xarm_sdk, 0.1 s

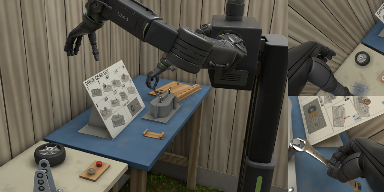R 436 -550 97, 7 -1 -100, 84 54 5, 8, tips 13 29 104, 20 50 105, 6 50 105, -9 36 47, -18 35 43. L 512 318 504, 0 0 -100, -90 43 0, 81, tips 13 10 103, 18 -89 104, 3 -90 105, -11 -90 102, -24 -88 86. Base. Camera 134 1310 782, 17 -91 -37, -98 -19 2
right.set_servo_cartesian([436.3, -549.8, 97.1, 177.1, 2.5, 122.5])
right.set_gripper_position(89)
right.move_thumb(13.2, 29.1, 104.4)
right.move_index(19.9, 50.2, 105.0)
right.move_middle(5.8, 50.0, 105.1)
right.move_ring(-8.9, 36.1, 47.1)
right.move_little(-18.5, 35.0, 43.0)
left.set_servo_cartesian([512.2, 317.9, 503.6, -180.0, -0.2, -115.5])
left.set_gripper_position(850)
left.move_thumb(12.7, 10.3, 103.3)
left.move_index(17.7, -89.1, 104.2)
left.move_middle(3.3, -89.6, 105.2)
left.move_ring(-10.5, -90.1, 102.1)
left.move_little(-23.7, -87.9, 85.7)
base.move(0.0, 0.0, 0.0)

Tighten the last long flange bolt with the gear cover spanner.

right.set_servo_cartesian([435.8, -549.4, 97.3, 177.1, 2.5, 122.5])
right.set_gripper_position(0)
right.move_thumb(15.0, 45.3, 98.3)
right.move_index(18.5, 42.3, 102.1)
right.move_middle(4.8, 41.9, 101.5)
right.move_ring(-9.1, 36.4, 46.9)
right.move_little(-18.1, 35.0, 43.0)
left.set_servo_cartesian([512.2, 318.0, 503.5, -180.0, -0.2, -115.5])
base.move(-0.1, 0.0, 0.0)
